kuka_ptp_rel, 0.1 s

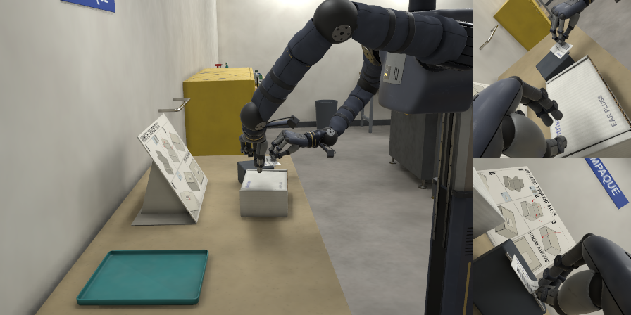R joints -31 60 -22 114 -93 -40 115, 422 -330 100, 78 -13 -61, 60 40 69, 0, tips 18 36 125, 23 48 124, 7 51 125, -9 40 59, -21 39 53. L joints 104 15 -146 83 21 34 64, 519 7 157, -2 -20 -98, 9 97 -20, 19, tips 15 -30 125, 24 -64 125, 6 -64 126, -10 -40 66, -21 -39 59. Torso joints 843. Base. Camera 679 1259 508, -7 -97 -25, -100 8 -3

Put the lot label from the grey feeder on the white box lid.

R: PTP_REL {A1 -0.84, A2 1.57, A3 1.26, A4 1.15, A5 1.52, A6 0.07, A7 3.51}
R: SET_thumb({thumb_x -1.9, thumb_y 1.3, thumb_z -1.3})
L: PTP_REL {A1 -0.25, A2 -0.26, A3 -0.05, A4 -0.67, A5 0.00, A6 0.40, A7 0.17}
L: GRIP(19.1)
